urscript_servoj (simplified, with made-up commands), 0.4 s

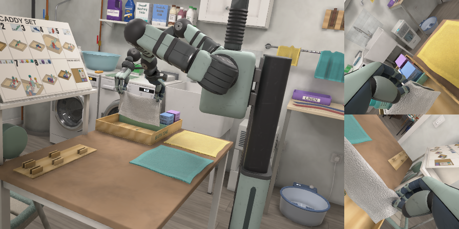R joints 126 20 -4 76 -41 -44 -66, 557 -219 191, 0 0 -100, 19 98 0, 0, tips 15 36 103, 20 49 105, 4 48 105, -9 36 47. L joints 110 -2 74 94 33 -18 -83, 360 -180 188, -1 1 -100, 20 98 1, 0, tips 12 -37 102, 19 -48 105, 3 -48 104, -10 -44 103. Torso joints 753. Base. Camera -10 1123 480, 21 -94 -25, -96 -25 12
right: servoj([2.1981, 0.3423, -0.0618, 1.3312, -0.7241, -0.7689, -1.1556])
right: rq_move(255)
right: set_thumb([0.015, 0.036, 0.103])
right: set_index([0.020, 0.049, 0.105])
right: set_middle([0.004, 0.048, 0.105])
right: set_ring([-0.009, 0.036, 0.047])
left: servoj([1.9186, -0.0394, 1.2829, 1.6393, 0.5695, -0.3189, -1.4416])
left: rq_move(255)
left: set_thumb([0.012, -0.037, 0.102])
left: set_index([0.019, -0.048, 0.105])
left: set_middle([0.003, -0.048, 0.104])
left: set_ring([-0.010, -0.044, 0.103])
set_torso([0.753])
set_base([0.000, 0.000, 0.0000])

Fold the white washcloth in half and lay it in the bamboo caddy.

right: servoj([2.1348, 0.3960, -0.0405, 1.2147, -0.7526, -0.8578, -1.1669])
right: set_thumb([0.018, 0.067, 0.084])
right: set_index([0.016, 0.030, 0.096])
right: set_middle([0.004, 0.029, 0.095])
right: set_ring([-0.009, 0.036, 0.046])
left: servoj([1.9044, -0.1356, 1.2761, 1.5247, 0.5638, -0.3196, -1.4157])
left: set_thumb([0.018, -0.067, 0.083])
left: set_index([0.017, -0.028, 0.095])
left: set_middle([0.004, -0.039, 0.100])
left: set_ring([-0.010, -0.043, 0.102])
set_base([0.000, 0.000, -0.0004])
